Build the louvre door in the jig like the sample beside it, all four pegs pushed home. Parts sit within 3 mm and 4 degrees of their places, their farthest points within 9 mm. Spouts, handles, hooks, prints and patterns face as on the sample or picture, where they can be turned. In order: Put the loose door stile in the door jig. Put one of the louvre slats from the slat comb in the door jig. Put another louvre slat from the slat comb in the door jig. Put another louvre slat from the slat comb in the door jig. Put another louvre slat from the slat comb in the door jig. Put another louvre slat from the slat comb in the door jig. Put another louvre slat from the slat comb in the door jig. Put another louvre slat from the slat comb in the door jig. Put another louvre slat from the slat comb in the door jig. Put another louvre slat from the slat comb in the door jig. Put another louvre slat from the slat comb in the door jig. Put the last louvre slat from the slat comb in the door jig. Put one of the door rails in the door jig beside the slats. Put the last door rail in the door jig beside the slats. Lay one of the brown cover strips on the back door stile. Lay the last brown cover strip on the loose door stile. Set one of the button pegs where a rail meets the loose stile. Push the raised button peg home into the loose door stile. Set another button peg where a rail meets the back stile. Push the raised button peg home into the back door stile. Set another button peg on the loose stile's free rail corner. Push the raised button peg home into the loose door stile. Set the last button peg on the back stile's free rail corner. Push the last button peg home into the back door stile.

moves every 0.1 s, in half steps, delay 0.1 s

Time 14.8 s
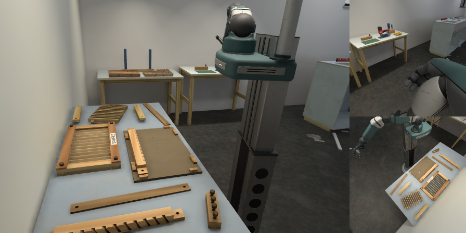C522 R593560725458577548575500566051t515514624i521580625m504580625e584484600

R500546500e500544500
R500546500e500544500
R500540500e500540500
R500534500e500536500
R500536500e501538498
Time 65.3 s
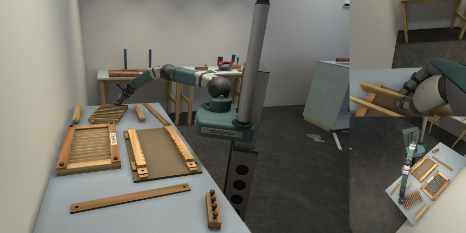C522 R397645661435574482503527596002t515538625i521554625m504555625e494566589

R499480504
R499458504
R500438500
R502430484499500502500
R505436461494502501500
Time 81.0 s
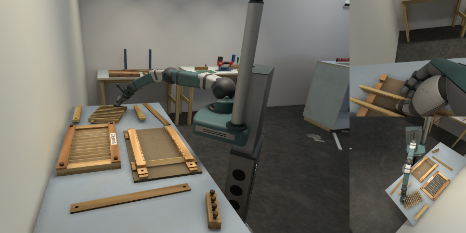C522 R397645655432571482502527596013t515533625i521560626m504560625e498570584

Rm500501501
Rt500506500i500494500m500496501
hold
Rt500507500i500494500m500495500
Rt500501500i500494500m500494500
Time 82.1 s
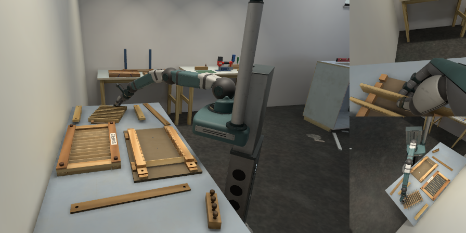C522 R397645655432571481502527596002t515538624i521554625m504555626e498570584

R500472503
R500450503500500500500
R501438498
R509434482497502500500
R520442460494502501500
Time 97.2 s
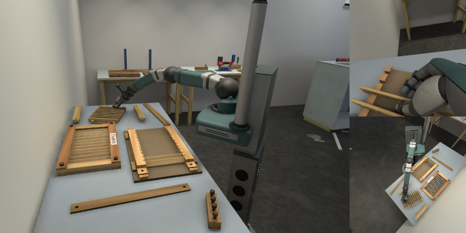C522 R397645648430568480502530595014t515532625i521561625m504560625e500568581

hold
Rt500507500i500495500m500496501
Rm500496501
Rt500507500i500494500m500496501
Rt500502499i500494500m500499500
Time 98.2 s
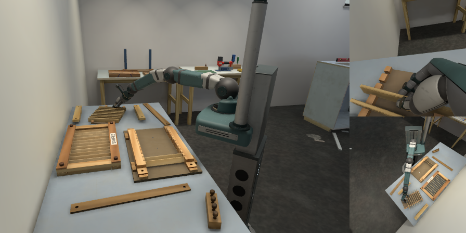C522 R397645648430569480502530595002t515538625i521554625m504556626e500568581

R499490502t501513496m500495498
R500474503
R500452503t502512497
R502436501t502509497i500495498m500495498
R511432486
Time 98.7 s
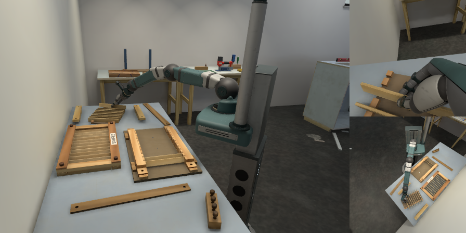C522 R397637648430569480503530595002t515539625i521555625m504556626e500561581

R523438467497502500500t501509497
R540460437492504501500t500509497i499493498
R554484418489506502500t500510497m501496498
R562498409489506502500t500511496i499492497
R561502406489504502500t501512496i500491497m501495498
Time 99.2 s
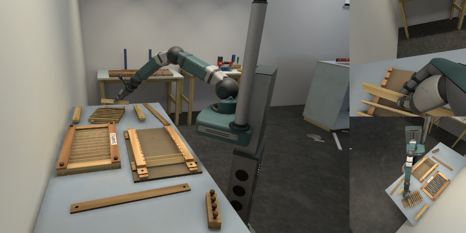C522 R407628633428566479505536593002t515539625i521555626m504556626e505535574

R560502405489504502500i500492497
R560502405489504502500
R560500405487504500500
R560500405487504500500
R560502405489504502500
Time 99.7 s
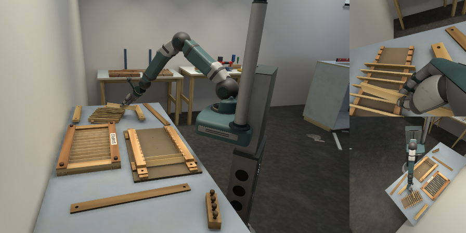C522 R423628609426562476508545589002t515539625i521555626m505556626e511518565

R560502405489502502500
R560502405488502499500
R559500406488502499500
R555500411490500500500
R548500421490500500500
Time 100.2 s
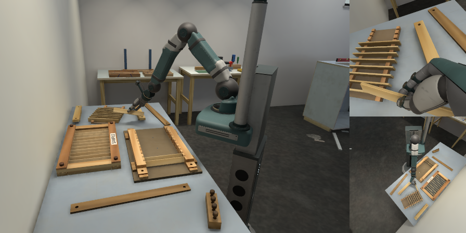C522 R441628584425559471510554584002t515539625i521555626m505556626e517508555

R535502441
R522502461496500499500
Rt500510497i499493497
R502500491t500508498i499494498m500496498
hold
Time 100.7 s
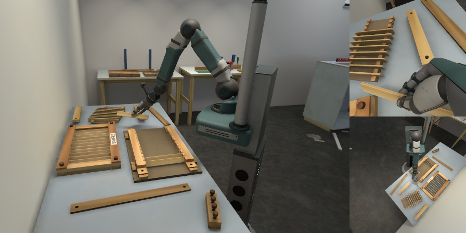C522 R445628577425558469510556582002t515538625i521555626m504555626e519505552

Ri500494498
R499500502t500509497 B499500502
B493500508
B481500520
R502496497 B467499532
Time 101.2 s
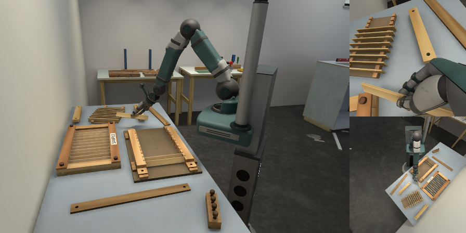C522 R444629570426558466506556582002t515539625i521555626m504555626e521505547

B455499539
R504496498 B445499549
R501500498500500500500 B438498558
B435498566
B436498567
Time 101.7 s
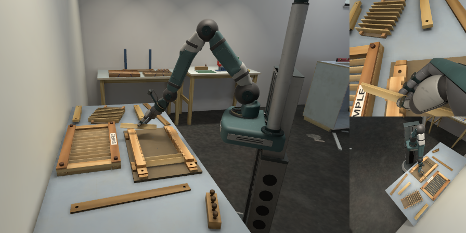C522 R467628526436558450487556582002t515539625i521555626m504555626e543505524

B438498565
B444498560
B454499550
B466500537
B479501523
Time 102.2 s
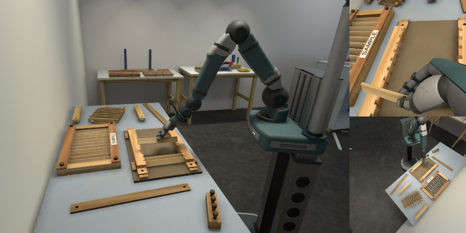C522 R490628497445558440473556578002t515539625i521555626m504555626e568505507

R496502502
hold
R496502502
hold
hold
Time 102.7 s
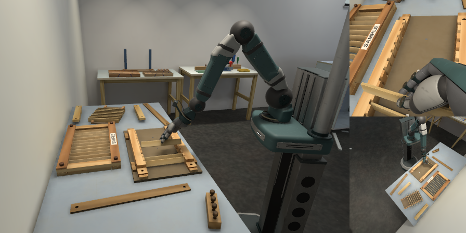C522 R492628496446558439472556578002t515539625i521555626m504555626e570505506

hold
hold
hold
hold
hold
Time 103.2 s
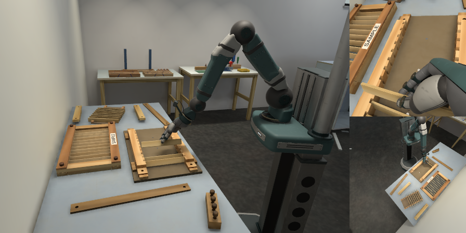C522 R492628495447558439472556578002t515539625i521555626m504555626e570505506

R494510515501502498500 B500500500
R488522529504504495500
R490530523501502496500
R498532506500502497500
R501520498
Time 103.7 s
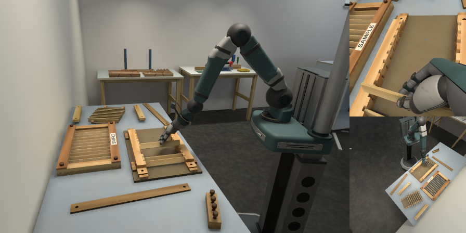C522 R490634499447560440475556579002t515539625i521555626m504555626e566508507

hold
hold
hold
R501502498498502503500
R503504500497504508500
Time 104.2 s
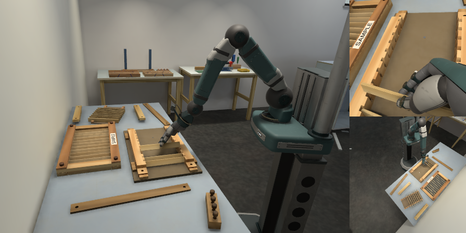C522 R490635498446559440475557579002t515539625i521555626m504555626e565509507

R507510498
R508514496499502502500
R505514494500500497500
R502514491501498496500
R501516488499496494500
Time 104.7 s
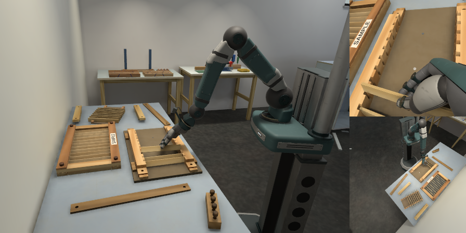C522 R491638497445558440475557578002t515539625i521555626m504555626e563511506

R502522484499498494500
R502526484498498496500
R502526484
R503516490
hold
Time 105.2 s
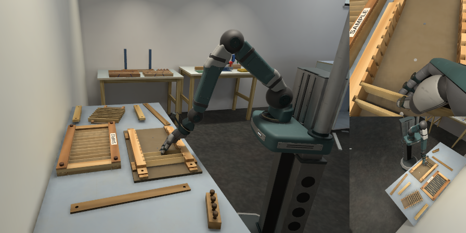C522 R492643494448559439475558577002t515538625i521555626m505555625e560514504

Rt500510497i499493497
Rt500511497
Rt500509498i500494498
Rt500503499i500498499m500499499
Rt500499500i500501500m500501500
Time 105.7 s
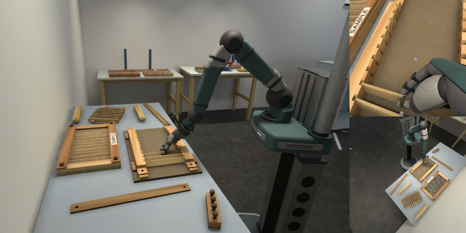C522 R492643494448559439475558577003t515537625i521555625m505555625e560514504

Rt500497499i500504500m500504500
Rt500495499i500506500m500506500
Rt500495499m500508500
Rt500497500m499509501
Rm499509502
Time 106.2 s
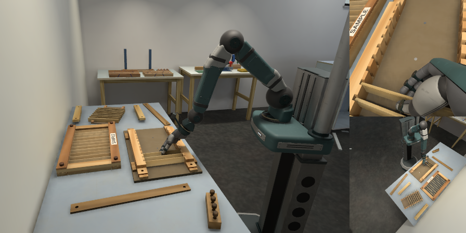C522 R492643494448559438475558577012t515532624i521561625m505557623e560514504

R502502501m499510503
R500488507t501501500m499510503
R496470515m499511503
R495444514502500501500m499508502
R492428511m500497500
R463440519504500501500m500494499
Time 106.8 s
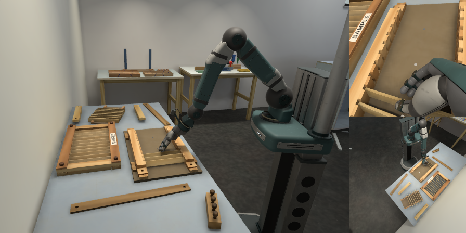C522 R491635496447560439475558578017t515533625i521561625m503568626e567508506

R426466532506498502500m501494499
R401490541508496503500
R396498544509496504500
R398500545509496504500m500499500
R397500547511496506500
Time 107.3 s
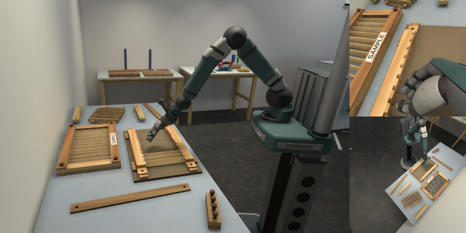C522 R468629506448563442472551581014t515533625i521561625m504561625e561514510

R395502546511494506500
R395500549511494506500
R397500547509494504500
R397500547509494504500
R395502549511494506500
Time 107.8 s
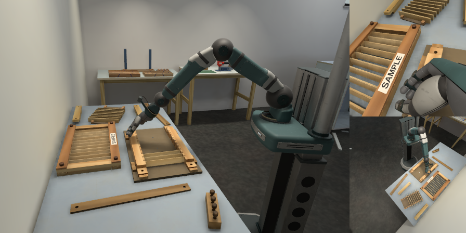C522 R441629517449566445466543583013t515533625i521561625m504561625e550529515

R397502547511494506500
R403502545509494504500
R413500539509494504500
R435500529506496505500
R460500520505498504500
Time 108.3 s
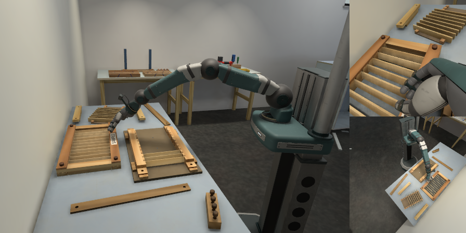C522 R420629526450569447460536584013t515533625i521561625m504561625e541553519

R482500511
R494500505
hold
hold
B501500499
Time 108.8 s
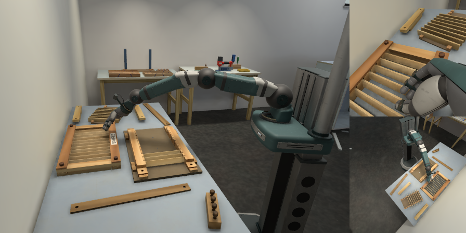C522 R416629528449569448459534585013t515533625i521561625m504561625e540557519

B507500492
B518500478
R498502503 B532499461
B544498445
R496504505 B553497434
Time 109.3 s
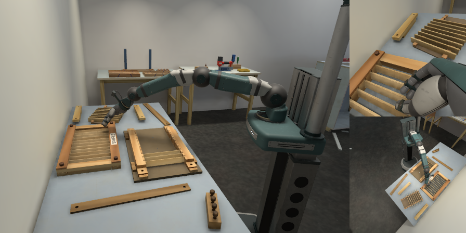C522 R408629550444569453467534588013t515533625i521561625m504561625e530557530

B559496428
R500500503 B562496425
B562496425
B558496429
B552496437
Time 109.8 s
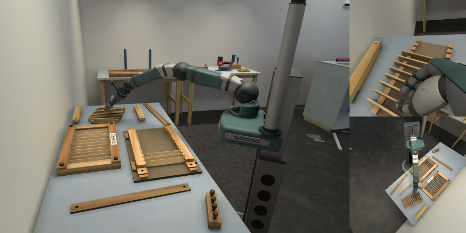C522 R397629614434569469492534594013t515533625i521561625m504561625e510557562

R501498498 B542497450
B531498466
R501498496 B517499482
hold
R501498496
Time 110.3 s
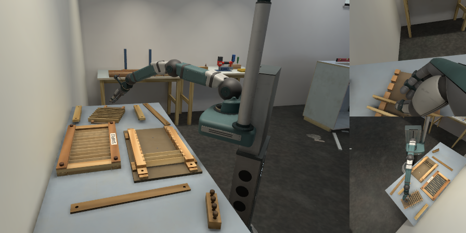C522 R396629641431569476502534594013t515533625i521561625m504561625e503557577

hold
R500500500
hold
hold
hold
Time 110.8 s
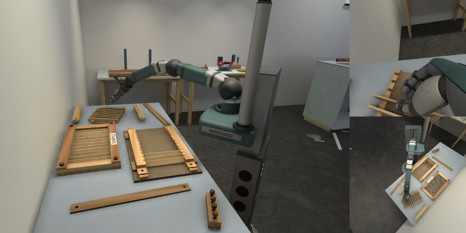C522 R396629640431569476502534594013t515533625i521561625m504561625e503557577

hold
R499512502
R500526503
R499542504
R499548504
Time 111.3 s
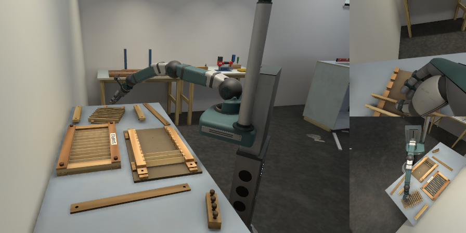C522 R396635641431569477502534594013t515533625i521561625m504561625e503561577

R499542502
R500528500
R500514500
hold
hold
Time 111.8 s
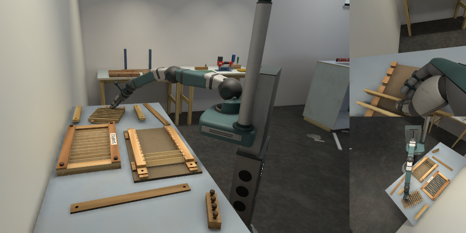C522 R396641641431569477502534594013t515533625i521561625m504561625e502567578

hold
R500510500
R500520500
R500524500
R500520500
hold
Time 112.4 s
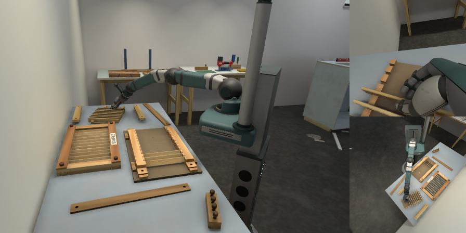C522 R396644641431569477502534594013t515533625i521561625m504561625e502571578

hold
hold
Rt500505500i500495500m500496500
hold
Rt500505500i500495500m500496500
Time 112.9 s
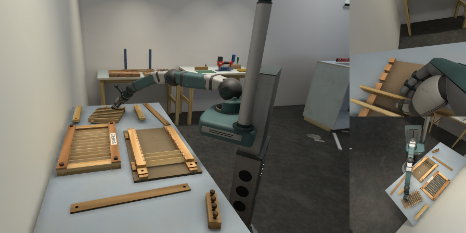C522 R396645641431569477502534594007t515536625i521558625m504557625e502571578

Ri500495500m500501500
Rt500500499i500495500
Rt500502499i500497500m499500500
Rt500507498i500498499m500498500
Rt501512497i499497498m500497499
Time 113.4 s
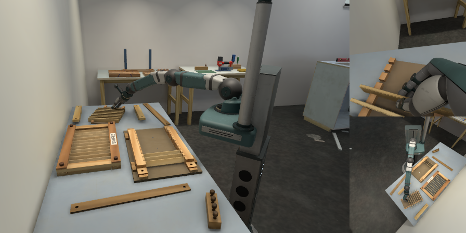C522 R396645641431569477502534594004t515537624i521554626m504557625e502571578

Rt501513496i499495497m500496499
Ri499494497
R502494501t501509497i500494498
R500484503t501507498i500495499m500497499
R499462504
R499442502
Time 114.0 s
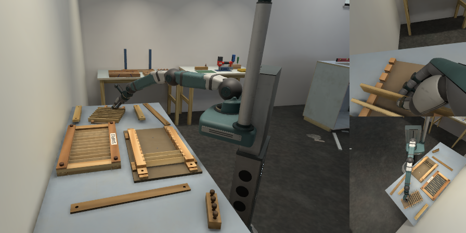C522 R396643642431569477502534594003t515538624i521554626m504557626e502568578

R506434492t501508498i500495498
R519434479497500500500
R535448457494502501500t501509497
R552472434493504500500t501510496i499494497
R567492418492504501500i499493497m500496498
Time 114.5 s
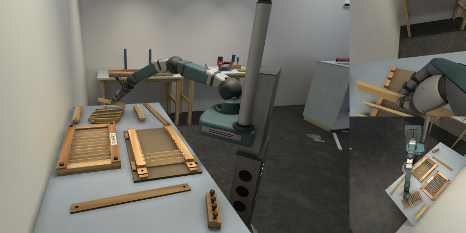C522 R401628636430568476503536593002t515538624i522555626m504556625e505544574

R571500413492504501500t501510497
R571502410490504500500
R569502412490504500500
R569502412490504500500
R568500411490502500500
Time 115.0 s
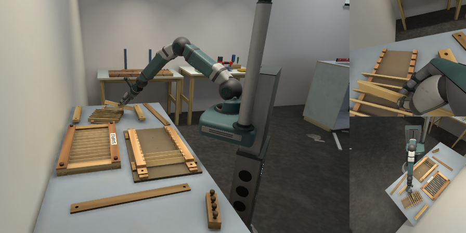C522 R421628612428565474507543590002t515539624i521555625m504556625e513522565

R568500411490502500500
R568502411490502500500
R568502411490502500500
R568502411490500500500
R564500416493500500500
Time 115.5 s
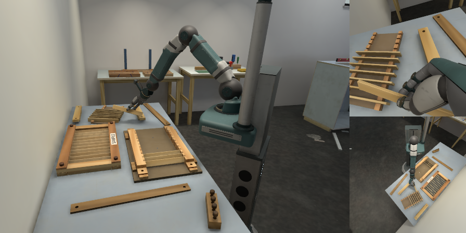C522 R437628593427562471508550586002t515539624i521555625m504556625e520509556

R559500422493500500500
R548500436493500500500
R532502454t501508498i499494498
R516502472t501506498m501498499
hold
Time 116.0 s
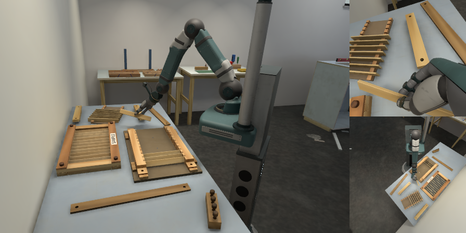C522 R450628577427560468508554584002t515538625i521555625m504556625e525504551

R501500496498500499500i500494498
Rt501507498
hold
R500492500
R500476500
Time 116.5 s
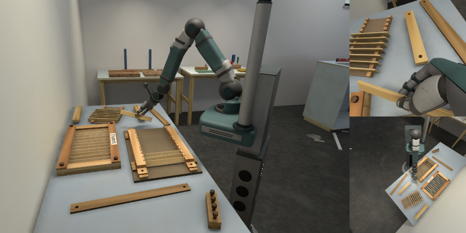C522 R450628576427561468508554583003t515538624i521555625m504556625e525504550

R500464500
R500464500
R500476500
hold
hold
